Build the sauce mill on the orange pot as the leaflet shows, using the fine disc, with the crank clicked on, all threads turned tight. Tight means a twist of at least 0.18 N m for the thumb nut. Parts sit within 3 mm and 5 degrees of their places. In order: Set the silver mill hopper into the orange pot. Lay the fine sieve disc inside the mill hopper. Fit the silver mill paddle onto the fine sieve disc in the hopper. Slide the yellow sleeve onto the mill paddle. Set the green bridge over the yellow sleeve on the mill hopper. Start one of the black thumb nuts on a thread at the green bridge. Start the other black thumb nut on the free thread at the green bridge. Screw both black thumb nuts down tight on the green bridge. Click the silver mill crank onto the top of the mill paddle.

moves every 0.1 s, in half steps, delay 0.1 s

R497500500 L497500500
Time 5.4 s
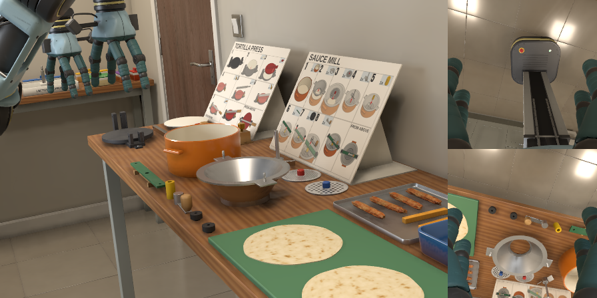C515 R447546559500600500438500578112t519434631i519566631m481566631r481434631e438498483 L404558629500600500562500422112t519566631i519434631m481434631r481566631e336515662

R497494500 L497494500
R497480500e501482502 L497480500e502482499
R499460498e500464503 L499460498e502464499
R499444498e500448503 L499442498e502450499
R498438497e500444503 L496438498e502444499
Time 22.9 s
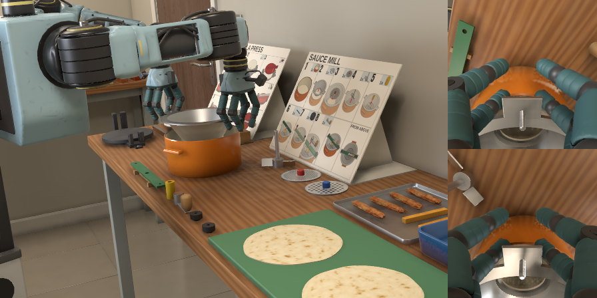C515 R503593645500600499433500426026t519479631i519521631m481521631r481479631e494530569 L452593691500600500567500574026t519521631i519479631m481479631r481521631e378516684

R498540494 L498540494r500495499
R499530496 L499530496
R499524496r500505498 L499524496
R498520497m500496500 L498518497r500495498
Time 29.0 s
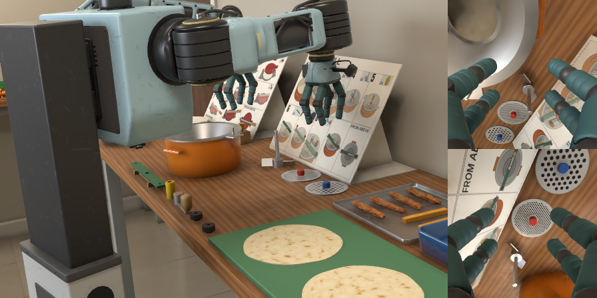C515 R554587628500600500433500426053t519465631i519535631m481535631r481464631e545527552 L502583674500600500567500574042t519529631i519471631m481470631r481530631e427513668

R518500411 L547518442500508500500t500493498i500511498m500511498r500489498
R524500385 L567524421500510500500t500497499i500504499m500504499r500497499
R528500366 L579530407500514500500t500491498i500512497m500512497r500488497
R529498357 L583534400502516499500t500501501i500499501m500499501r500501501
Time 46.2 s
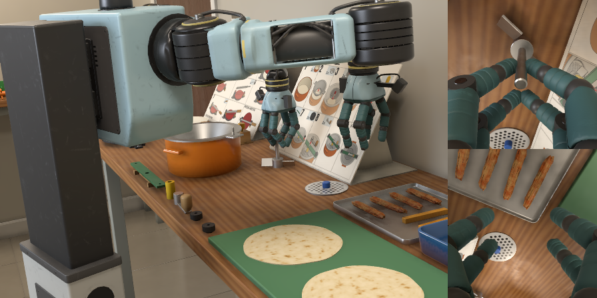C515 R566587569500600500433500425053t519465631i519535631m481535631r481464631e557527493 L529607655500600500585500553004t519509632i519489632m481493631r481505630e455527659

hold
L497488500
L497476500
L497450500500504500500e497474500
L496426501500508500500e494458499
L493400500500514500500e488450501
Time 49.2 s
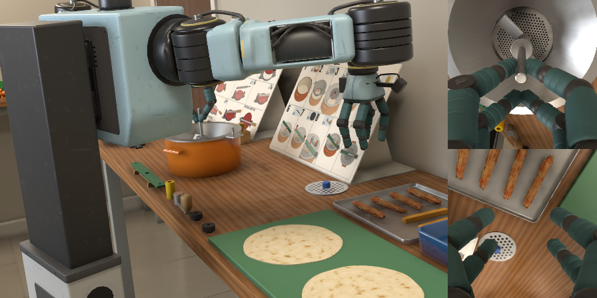C515 R566587570500600500433500426053t519465631i519535631m481535631r481464631e557527493 L477588663500600500600500495004t519509632i519489632m481493631r481505630e402521668

hold
hold
hold
hold
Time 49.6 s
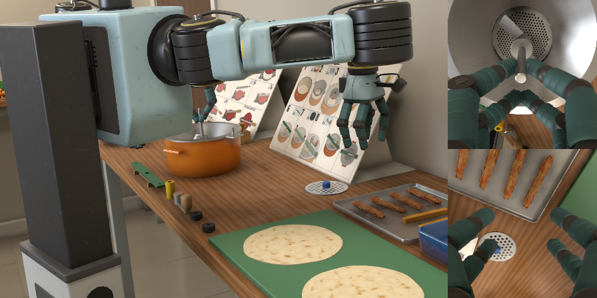C515 R566587570500600500433500426053t519465631i519535631m481535631r481464631e557527493 L478588663500600500600500495004t519509632i519489632m481493631r481505630e402521668

L499500498502496499500
L500504497502492499500
L502508499500488500500
L502508499499488498500
L502510499499490498500
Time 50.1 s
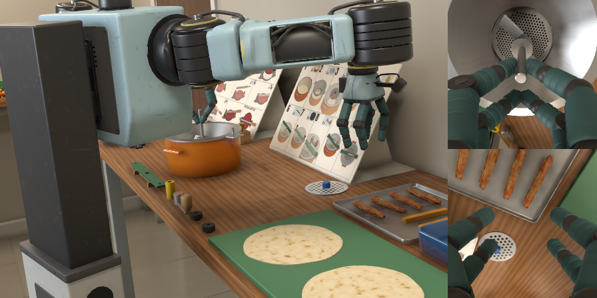C515 R566587570500600500433500426053t519465631i519535631m481535631r481464631e557527493 L478589663500600500600500499004t519509632i519489632m481493631r481505630e402521668

L500510500
L499512498
L499512498
L499512498
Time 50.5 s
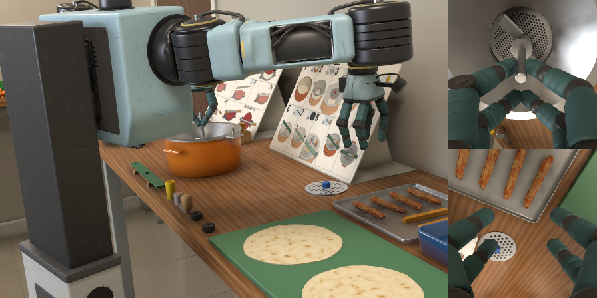C515 R566587570500600500433500425053t519465631i519535631m481535631r481464631e557527493 L478591663501600500600499503004t519509632i519489632m481493631r481505630e403522669

L499512498
L499512498
L499510498
L499508498
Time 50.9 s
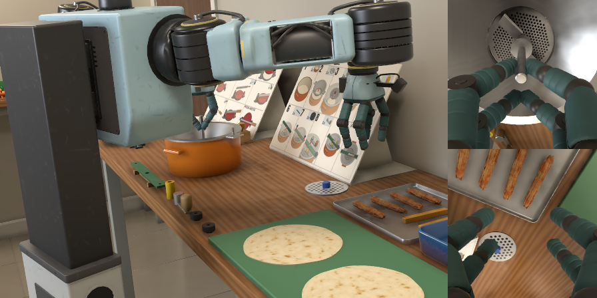C515 R566587570500600500433500426053t519465631i519535631m481535631r481464631e557527493 L478593663501600500600499503004t519509632i519489632m481493631r481505630e403522669

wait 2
Lt500493497i500512495m500508496r500492496
Lt500498499i500504499m500503499r500497499
Lt500501500i500499500m500499500r500501500
Lt500503500i500497500m500497500r500503500
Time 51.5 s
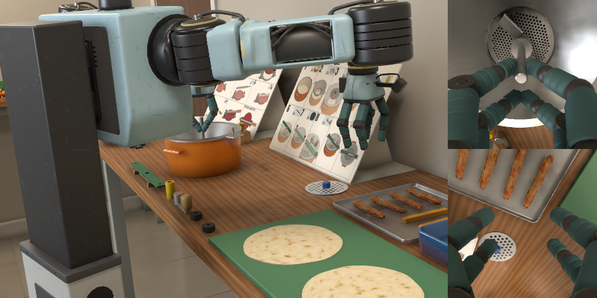C515 R566587570500600500433500425053t519465631i519535631m481535631r481464631e557527493 L478594663501600500600499503005t519510632i519488632m481493631r481505631e403523669

Lt500505500i500495500m500495500r500505500
Lt500510499i500491499m500490500r500512500
Lt500507499i500495499
hold
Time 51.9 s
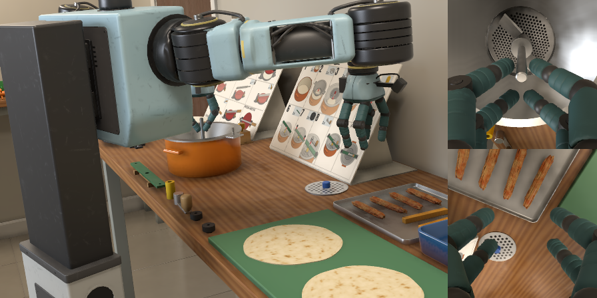C515 R566587570500600500433500426053t519465631i519535631m481535631r481464631e557527493 L478594663501600500600499503017t519516632i519483632m481487631r481511631e403523669

Lm500497500
Lt500499500r500502500
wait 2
L497488500
L497476500
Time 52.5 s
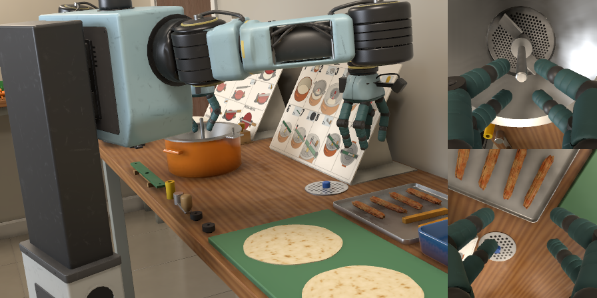C515 R566587570500600500433500425053t519465631i519535631m481535631r481464631e557527493 L478594663501600500600499503022t519519631i519481631m481481631r481519631e403523669

L499454498
L497438495
L488430489
L476438480501500502500
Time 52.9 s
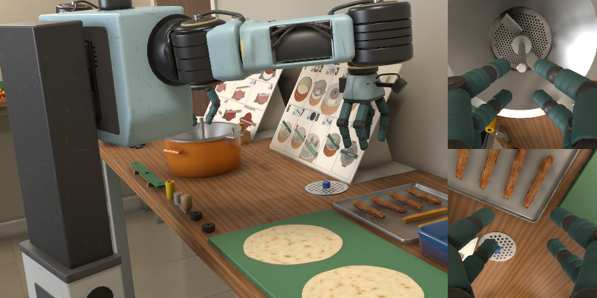C515 R566587570500600500433500425053t519465631i519535631m481535631r481464631e557527493 L478587663501600500600499503022t519519631i519481631m481481631r481519631e401521668

L461468469
L450498460
L452516460
L463518468
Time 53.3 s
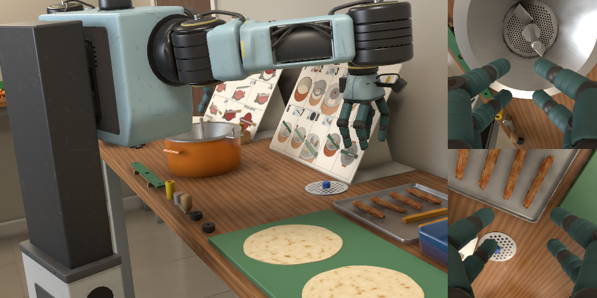C515 R566587569500600500433500425053t519465631i519535631m481535631r481464631e557527493 L473582659501600501600499503022t519519631i519481631m481481631r481519631e397522667

L477512482
hold
hold
hold
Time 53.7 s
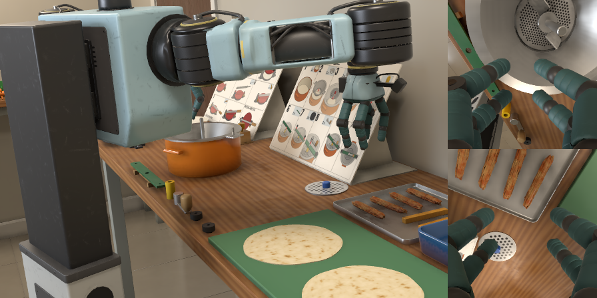C515 R566587570500600500433500426053t519465631i519535631m481535631r481464631e557527493 L468584656500600501600500503022t519519631i519481631m481481631r481519631e393524666

hold
B499500500
B491500500
B478499500
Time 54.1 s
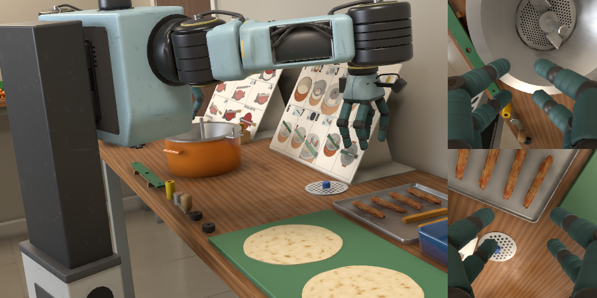C515 R566587569500600500433500425053t519465631i519535631m481535631r481464631e557527493 L468584656500600500600500503022t519519631i519481631m481481631r481519631e392524666

B462499500
B451499501
L490494490 B444499501
B444498501
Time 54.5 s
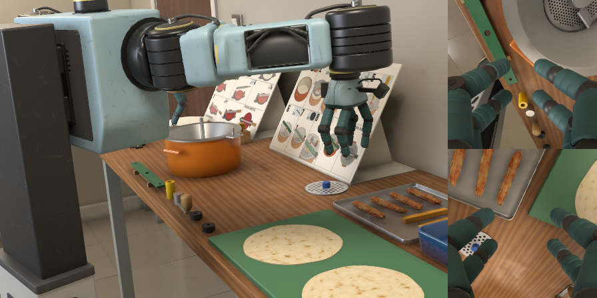C515 R552587558500600500433500425053t519465631i519535631m481535631r481464631e546527483 L455584644500600500600500503022t519519631i519481631m481481631r481519631e381524656

B449499500
B460499500
B475499500
B490500500
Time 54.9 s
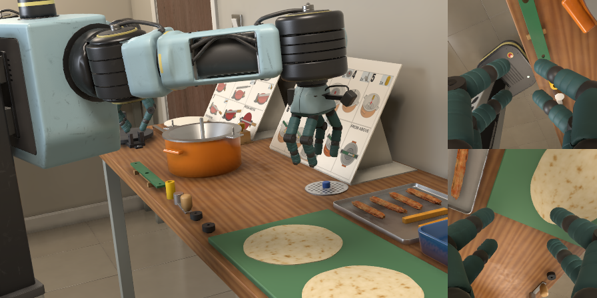C515 R536586545500600500433500425053t519465631i519535631m481535631r481464631e530527471 L439584631500600501600500503022t519519631i519481631m481481631r481519631e365524643

hold
hold
hold
hold
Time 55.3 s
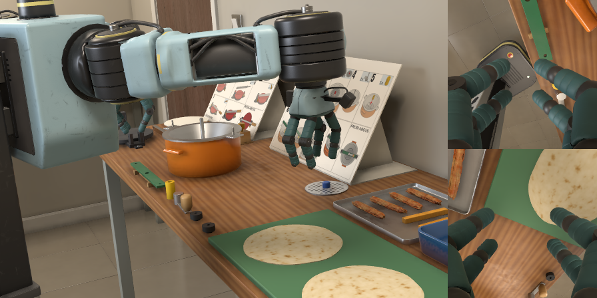C515 R537587546500600500433500425053t519465631i519535631m481535631r481464631e528527469 L440585632500600500600500503022t519519631i519481631m481481631r481519631e363524641

hold
hold
hold
hold
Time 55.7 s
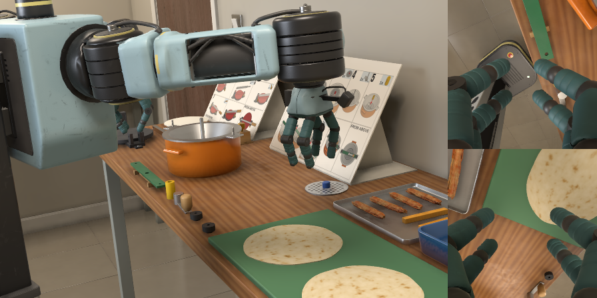C515 R536587545500600500433500425053t519465631i519535631m481535631r481464631e528527469 L439584631500600501600500503022t519519631i519481631m481481631r481519631e363524641

hold
hold
L498498497t500502500i500499500m500498500r500501500
L504502492500498500500t500505500i500495500m500495500r500505500
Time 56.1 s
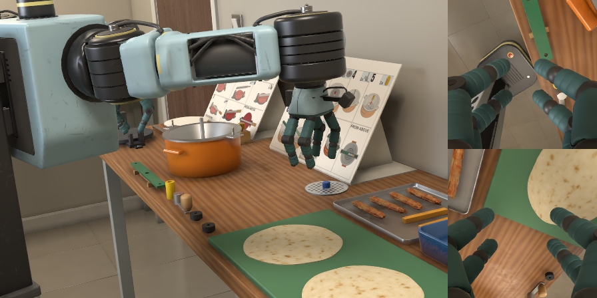C515 R536587545500600500433500425053t519465631i519535631m481535631r481464631e528527469 L439584631500600500600500503022t519519631i519481631m481481631r481519631e363524641

L513504484497496500500
L525512470493492500500
L539516455487488499500
L555524439482482498500
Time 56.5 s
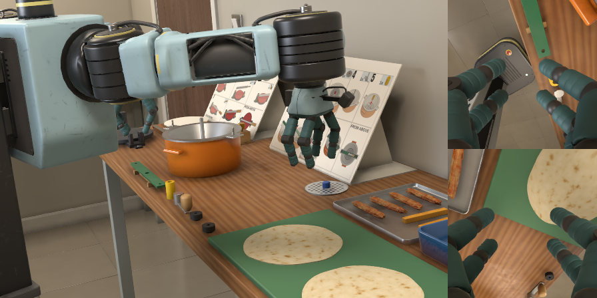C515 R536587545500600500433500425053t519465631i519535631m481535631r481464631e528527469 L441585628500600498600500506031t519524631i519476631m481477631r481524631e365523642

L567528426475476496500
L576532417471470494500
L576536417470468492500e576502510
L564544428473472492500
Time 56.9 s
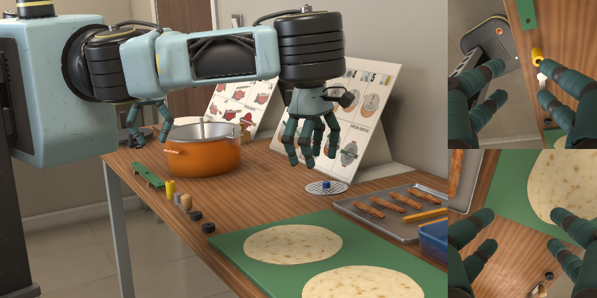C515 R536587545500600500433500425053t519465631i519535631m481535631r481464631e528527469 L452590616503599485598500519032t519524631i519476631m481476631r481524631e377522645

L547550445475476493500
L527546466483482493500
L511538485489488495500
L503524493495494496500
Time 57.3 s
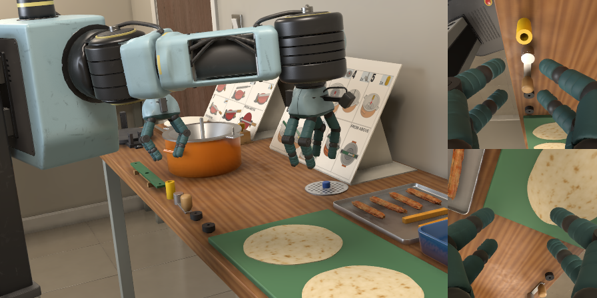C515 R537587545500600500433500425053t519465631i519535631m481535631r481464631e528527469 L461598607508596474595501531032t519524631i519476631m481476631r481524631e386524645

hold
hold
hold
hold
L498508501
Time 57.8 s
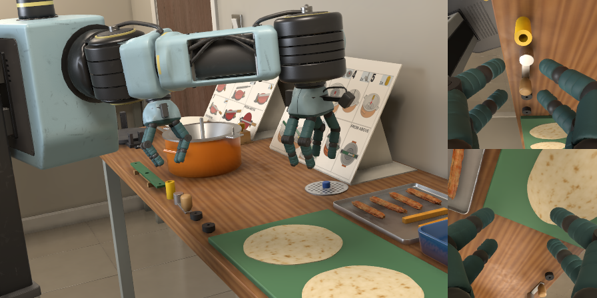C515 R536587545500600500433500425053t519465631i519535631m481535631r481464631e528527469 L461600607510596472594500533032t519524631i519476631m481476631r481524631e386526646

L498520501
L498540501
L500556500499500498500
L498562501
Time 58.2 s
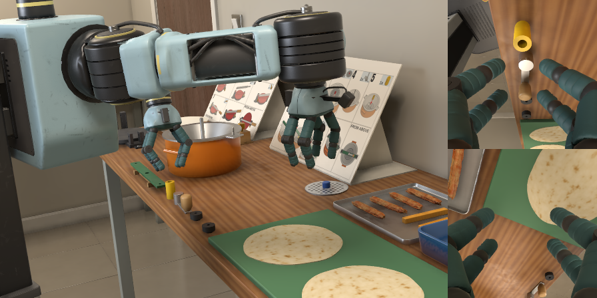C515 R536587545500600500433500425053t519465631i519535631m481535631r481464631e528527469 L461604607510596472594500533032t519524631i519476631m481476631r481524631e386527646

L498558501
L497544500
L499532498
L499518498
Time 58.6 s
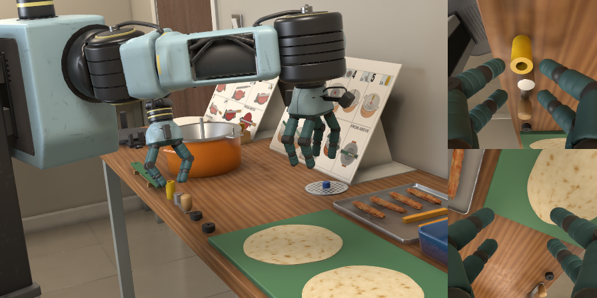C515 R536587545500600500433500425053t519465631i519535631m481535631r481464631e528527469 L461613607510595472594500533032t519524631i519476631m481476631r481524631e388530646

hold
hold
L497500500t500496500i500505500m500505500r500495500
hold
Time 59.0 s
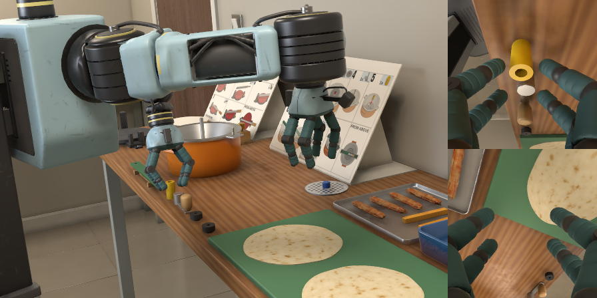C515 R536587545500600500433500425053t519465631i519535631m481535631r481464631e528527469 L461615607510595472594500533032t519524631i519476631m481476631r481524631e389531646

Lt500496500i500505500m500505500r500495500
Lt500496500i500505500m500505500r500495500
Lt500496500i500505500m500505500r500495500
Lt500496500i500505500m500505500r500495500
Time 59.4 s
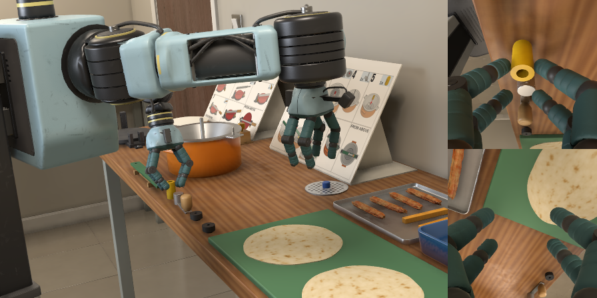C515 R536587545500600500433500425053t519465631i519535631m481535631r481464631e528527469 L461615607510595472594500533020t519518631i519482631m481483631r481518631e389531646

Lt500501500i500500499m500505500r500495500
Lm500505500r500495500
Lm500505500r500495500
Lm500505500r500495500
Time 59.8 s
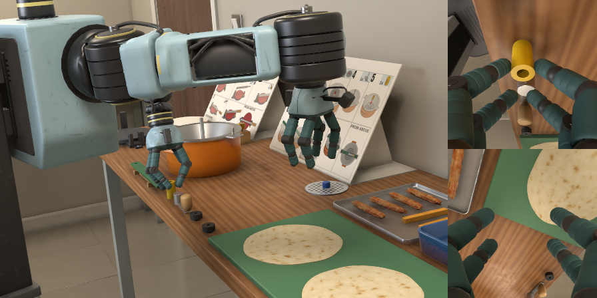C515 R536587545500600500433500425053t519465631i519535631m481535631r481464631e528527469 L461615607510595472594500533021t519519631i519482631m481488631r481512631e389531646

Li500499500m500505500r500495500
Lm500505500r500495500
Lt500498500i500502500m500502499r500498499
Lt500494499i500507499m500506497r500494497
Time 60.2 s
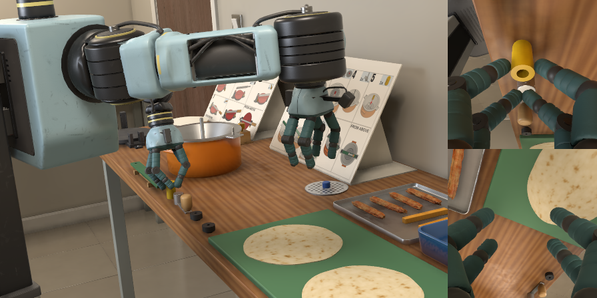C515 R536587545500600500433500425053t519465631i519535631m481535631r481464631e528527469 L461615607510595472594500533021t519519631i519481631m481493631r481507631e389531646

Lt500496500i500503501m500503500r500497500
Lt500499499i500502499m500503499r500497499
Lt500496498i500507497m500508496r500492496
Lt500493497i500513495m500513493r500487493
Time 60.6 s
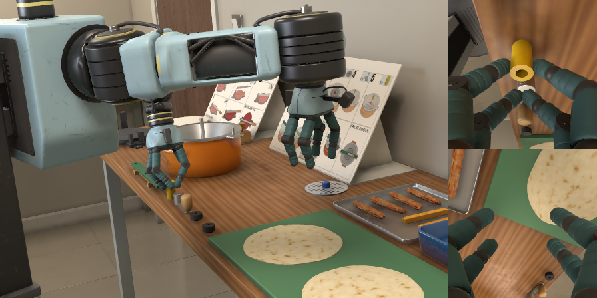C515 R536587545500600500433500425053t519465631i519535631m481535631r481464631e528527469 L461615607510595472594500533019t519517631i519482631m481494631r481507631e389531646

hold
Lt500493498m500513494r500487494
hold
hold
L499490498
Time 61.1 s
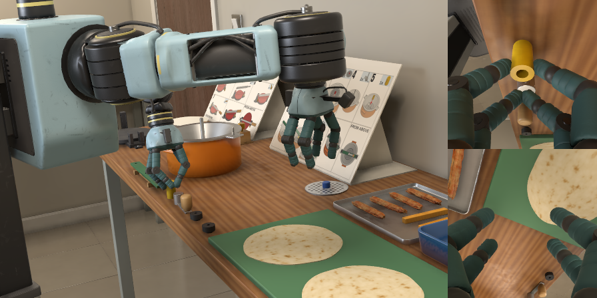C515 R536587545500600500433500425053t519465631i519535631m481535631r481464631e528527469 L461615607510595472594500533016t519516630i519484630m481495631r481506631e389531646

L499476498e498486501
L500450503e490474500
L501426509
L507408527
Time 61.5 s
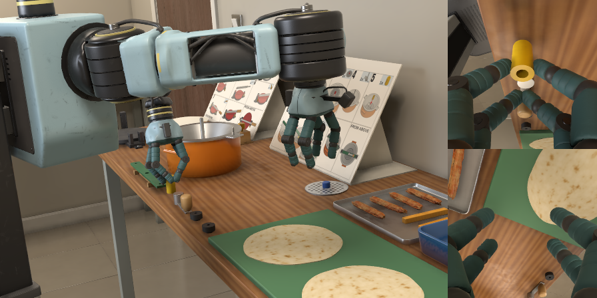C515 R536587545500600500433500425053t519465631i519535631m481535631r481464631e528527469 L461610608510595472594500533016t519516630i519484630m481495631r481506631e388530646

L513400550
L521406575
L530416594
L534426608
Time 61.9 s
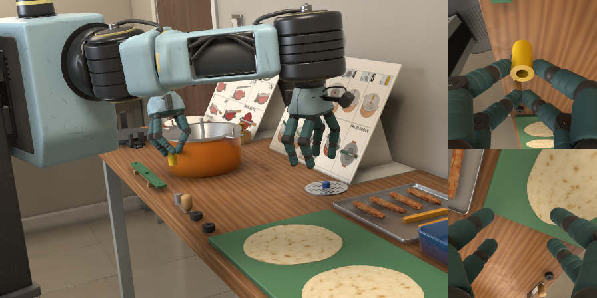C515 R536587545500600500433500425053t519465631i519535631m481535631r481464631e528527469 L464595616510595472594499533016t519516630i519484630m481495631r481506631e385525646

L535432612
L535434615
L535436615
L535436615
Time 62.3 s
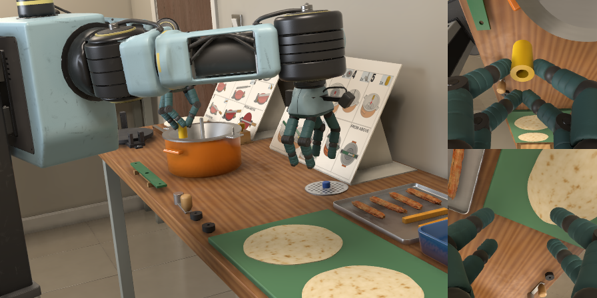C515 R536587545500600500433500425053t519465631i519535631m481535631r481464631e528527469 L470584635510595471594500533016t519516630i519484630m481495631r481506631e387522645

L535436612
L534438611e572480488
L532448605
L526476585
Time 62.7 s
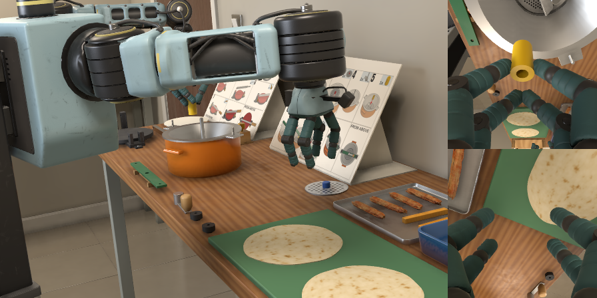C515 R536587545500600500433500425053t519465631i519535631m481535631r481464631e528527469 L476572656510595471594500533016t519516630i519484630m481495631r481506631e399519644

L519508562
L511530536
L503534518
L499524506
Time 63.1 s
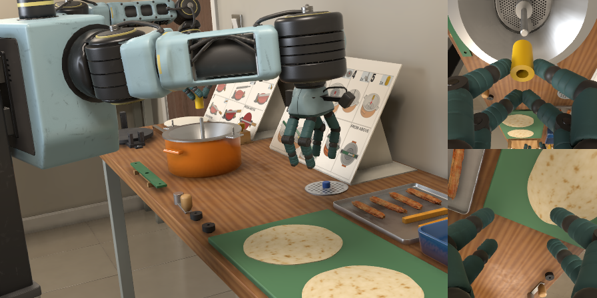C515 R536587545500600500433500425053t519465631i519535631m481535631r481464631e528527469 L479574664510595471594500533016t519516630i519484630m481495631r481506631e406520642

hold
hold
hold
hold
L499502498
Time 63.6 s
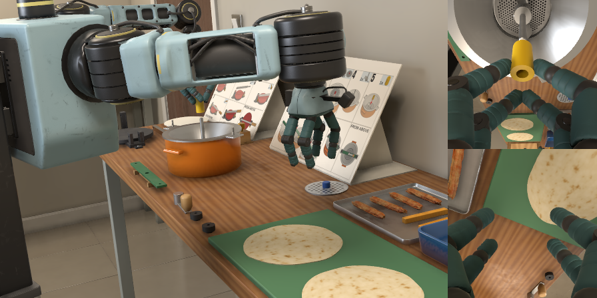C515 R536587545500600500433500425053t519465631i519535631m481535631r481464631e528527469 L479576664510595472594500533016t519516630i519484630m481495631r481506631e406521642

L499506498
L498508497
L498510497
L498510497
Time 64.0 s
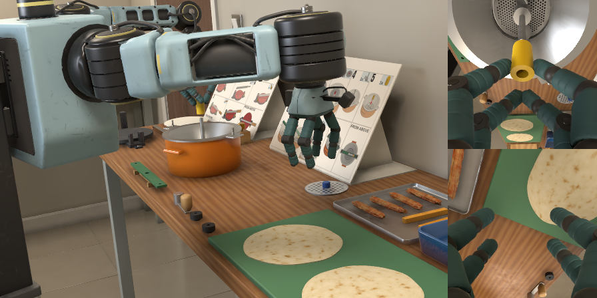C515 R536587545500600500433500425053t519465631i519535631m481535631r481464631e528527469 L479577664510595472594500533016t519516630i519484630m481495631r481506631e406522642

L498510497
L498510497
L499510498
L499510498
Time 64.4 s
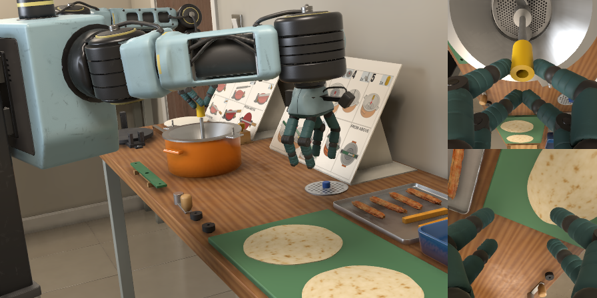C515 R536587545500600500433500425053t519465631i519535631m481535631r481464631e528527469 L479580664510595472594500533016t519516630i519484630m481495631r481506631e406523643

L499510498
L498512497
L496512498
L496510498
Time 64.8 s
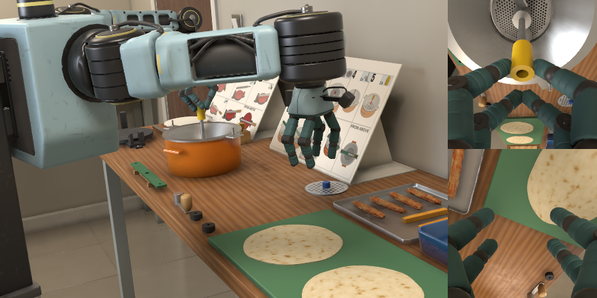C515 R536587545500600500433500425053t519465631i519535631m481535631r481464631e528527469 L479581664510595472594500533016t519516630i519484630m481495631r481506631e406523643

hold
hold
L499498498503500500500
hold
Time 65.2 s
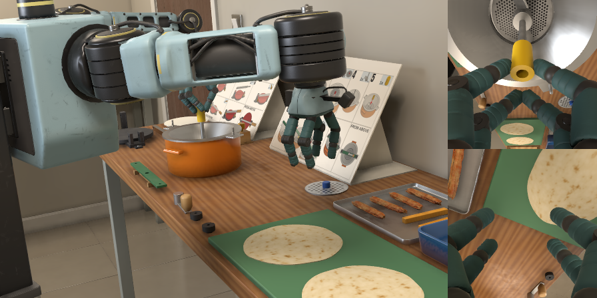C515 R536587545500600500433500425053t519465631i519535631m481535631r481464631e528527469 L479582664510595472594500533016t519516630i519484630m481495631r481506631e406524643

hold
L498508497500500500500
L496518498
L497534500
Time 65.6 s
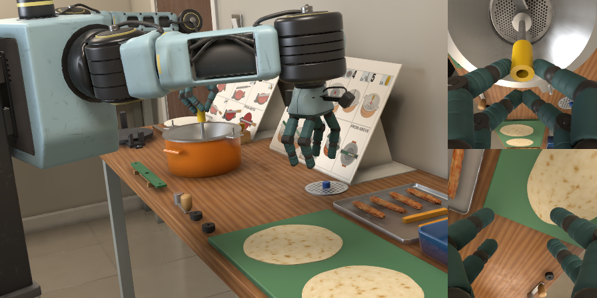C515 R536587545500600500433500425053t519465631i519535631m481535631r481464631e528527469 L479583664510596473594500533016t519516630i519484630m481495631r481506631e406524643

L497548500
L499558498
L498560497
L498552497
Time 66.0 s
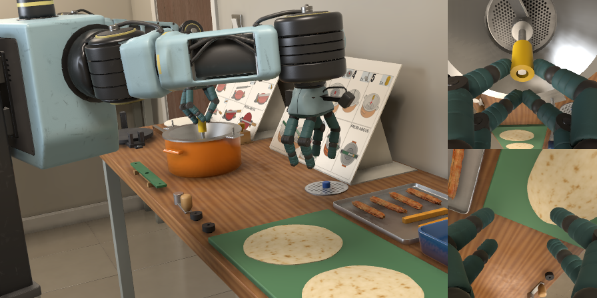C515 R536587545500600500433500425053t519465631i519535631m481535631r481464631e528527469 L479592664510596472594500533016t519516630i519484630m481495631r481506631e407528643

L498542497
L499532498
L497524500
hold
